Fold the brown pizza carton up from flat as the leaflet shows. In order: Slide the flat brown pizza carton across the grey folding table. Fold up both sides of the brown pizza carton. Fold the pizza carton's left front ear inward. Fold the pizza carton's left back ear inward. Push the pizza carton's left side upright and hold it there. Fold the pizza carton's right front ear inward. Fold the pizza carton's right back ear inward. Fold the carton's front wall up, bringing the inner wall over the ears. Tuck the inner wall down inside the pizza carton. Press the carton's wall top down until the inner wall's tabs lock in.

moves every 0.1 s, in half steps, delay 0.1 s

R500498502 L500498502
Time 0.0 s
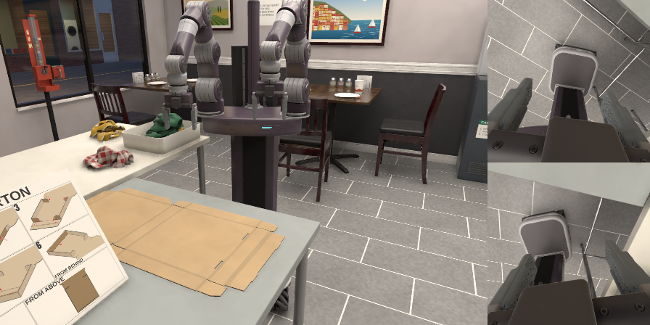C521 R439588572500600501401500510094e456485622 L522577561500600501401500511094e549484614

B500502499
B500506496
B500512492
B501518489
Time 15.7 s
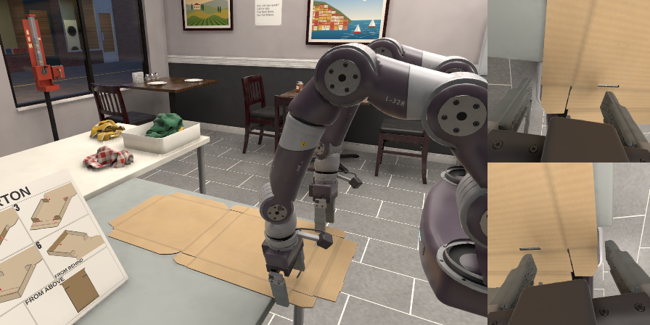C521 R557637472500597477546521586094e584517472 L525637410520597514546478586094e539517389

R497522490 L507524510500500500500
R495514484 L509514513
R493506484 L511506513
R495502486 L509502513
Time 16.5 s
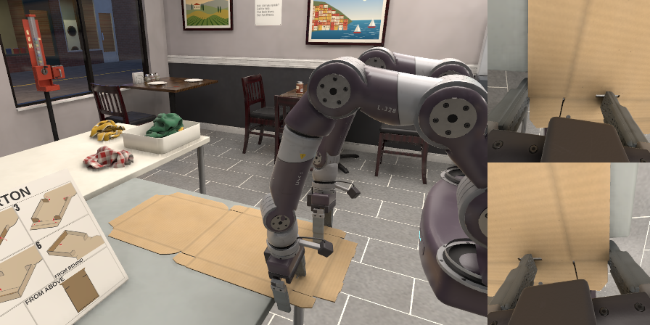C521 R556642469499597476546522586094e580522472 L526642413519597515546478586094e537521392

R499494492508500495500 L504494506492500505500
R497492492514500493500 L504492506488500507500
R497490492516500493500 L506490506485500509500
R497490490517500491500 L507490508481502509500
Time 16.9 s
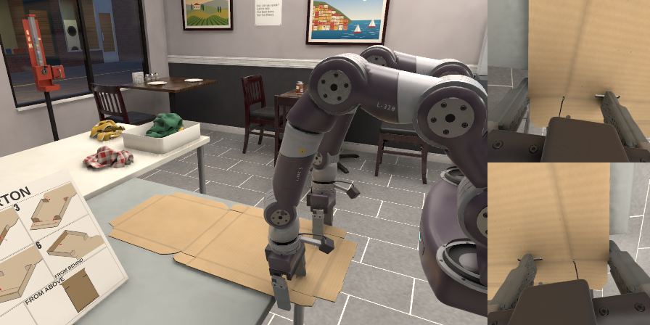C521 R556641469503598482547515587094e579520469 L526642413517598509546484587094e539520394

R495488488519498489500 L507488510481502509500
R491486487519498491500 L503490512485500509500
R485484487518498493497 L499492514492500507500
R473480490 L489494519498502502500
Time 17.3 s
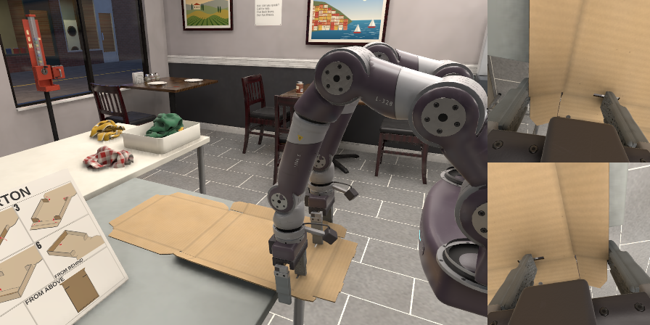C521 R555639468511599498547496588094e577518461 L527640414509599494546501589094e543518401

R462478495498500502488 L477496522
R456478499490500507500 L470498524
R454486501485498509482 L466498527
R458492501485498509500 L470498522
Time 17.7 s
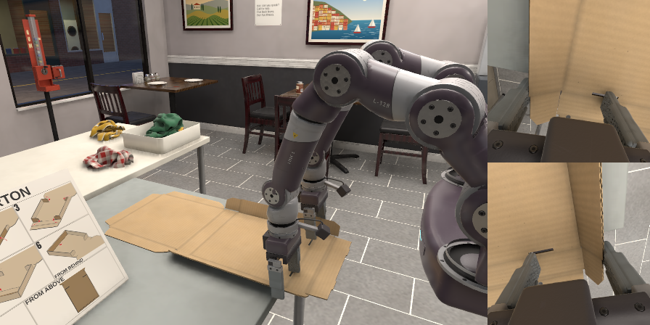C521 R549635468511599499547496588083e576517460 L522639417508599493547502588094e541519402

R466500498488500507490 L475496518
R475506488492500505500 L487496511498500502500
R482510479492498505497 L497494508496500502500
R491510483 L505490510496500504500
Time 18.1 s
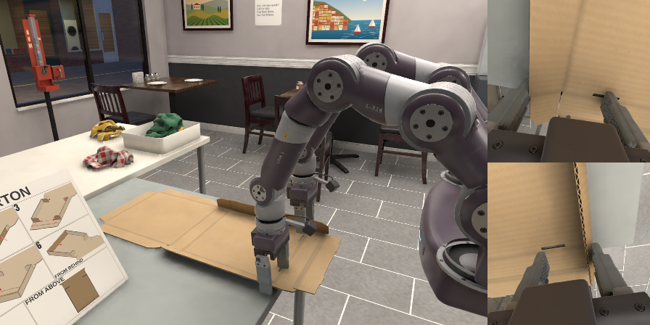C521 R542634468508599492548504588058e575519463 L517639420509599493547502588094e539521402

R493506488 L507484514494500504494
L509478517500500502500
L509476519508500497484
L509480517512502493500
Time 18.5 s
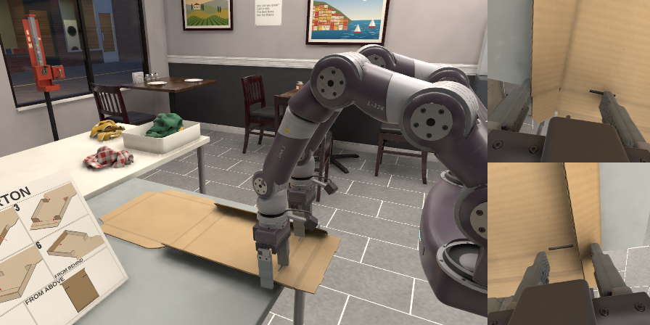C521 R541635466507599491547505588057e574520462 L517637421507599491547505588090e542520404

L509492515514502493486
L507498518512500495500
L509504519508500495494
L512508521506500496500
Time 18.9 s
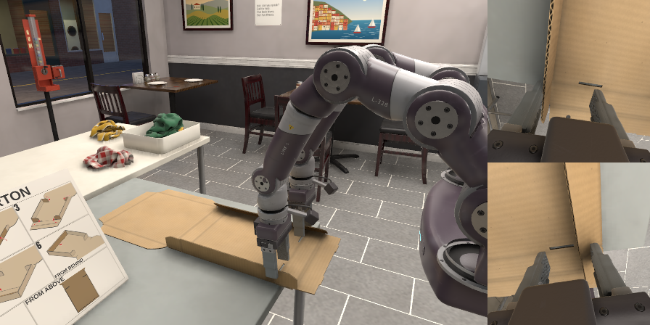C521 R541635466507599490547505588056e574520462 L519634424511599498547496588062e542518402

R502504498 L512510521506500498497
R506502504498500500500 L505508508
R511498515 L495500490502502500500
R520486533502500498500 L483486463496502500500
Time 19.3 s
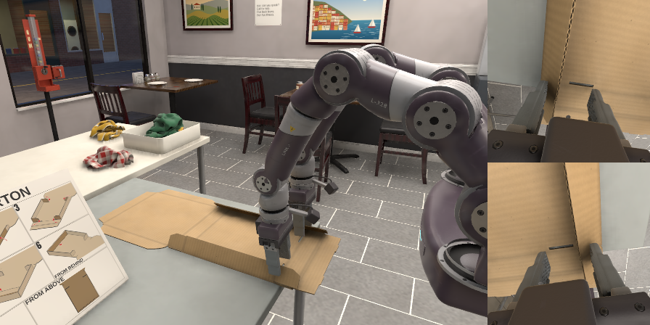C521 R541635466506599491547505588055e574520462 L520635427512599500546494588056e542519403

R527470544506500496500 L472472444494500502500
R521458537506500496500 L470458438494500504500
R505454520506500500507 L477456437
R468470506506500504500 L491472432506500504500
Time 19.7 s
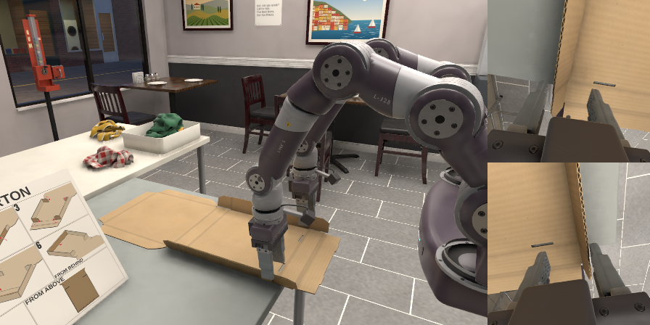C521 R545628474509599494547501588055e579514465 L514629416510599497547498588055e541513395

R431490495507500508518 L507490425516500503500
R407504487507500510500 L517500425522500502500
R401506483507500512500 L523502432524498500500
R435504489505500510500 L517500457516498501500
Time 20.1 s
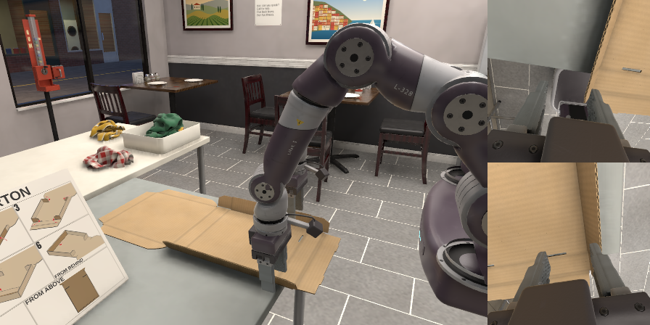C521 R532626474504600498547500588055e575517462 L515627402508599507547490588055e542508384

R478500496
hold
hold
R502500500
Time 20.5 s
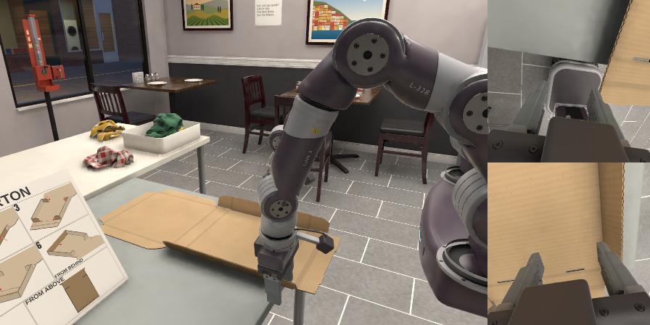C521 R524627472500600500547500588073e572521461 L517627397508599515546484587055e542507379

hold
hold
hold
R502540498500500500503 L506524500
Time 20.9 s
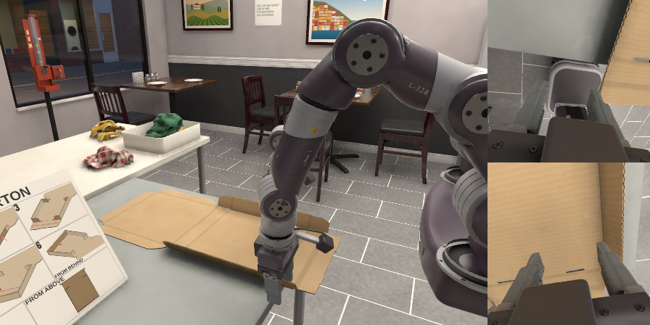C521 R524627472500600500547500588073e572521461 L517627397508599514546484587055e542507379

R502578496 L508546499
R502576498 L506546500
R502550500 L508530505
R504522500 L527512536
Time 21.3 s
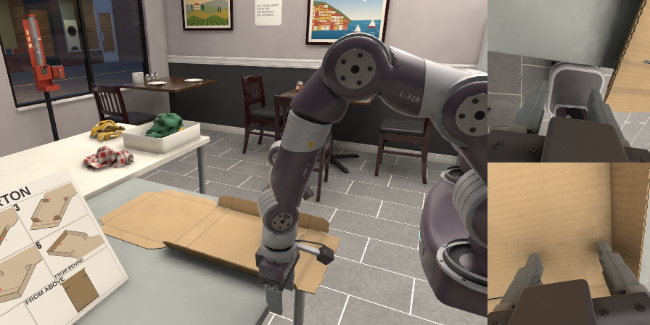C521 R524640472501600500547500588076e568530462 L518635397508599514546484587055e538514381

L537502568
L518498577
L491498571
L462498561494500502500
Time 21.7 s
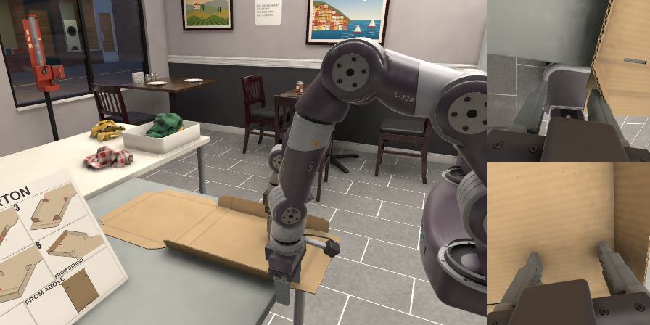C521 R524640472500600500547500588076e568530461 L523636408507599514546484587055e541514388

L446496552488500507500
L444496536485500509500
L457494521487500509480
L479494514488500507500
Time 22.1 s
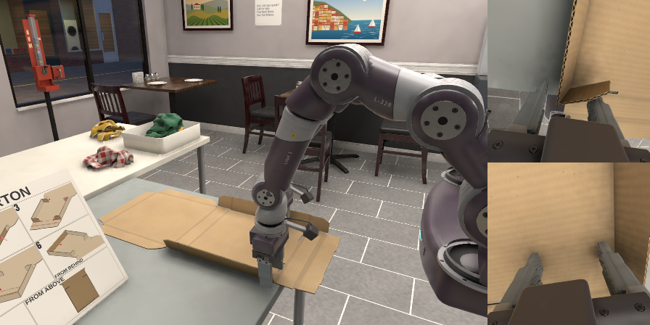C521 R524640472500600500547500588076e568530461 L513636419504600506547492588055e539517397

L495496508492500507472
L498498506496500504500
L496498502498500502503
L486486503502500504500
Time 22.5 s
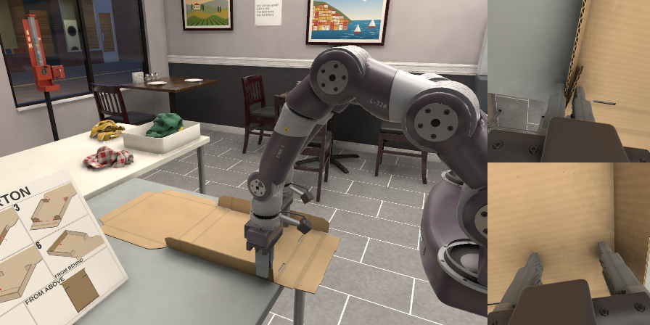C521 R524640472500600500547500588076e568530462 L510635421500600500547500588014e539518400

L474472504505500508529
L448458508507500514500
L424452509509500517511
L407466517511500519500
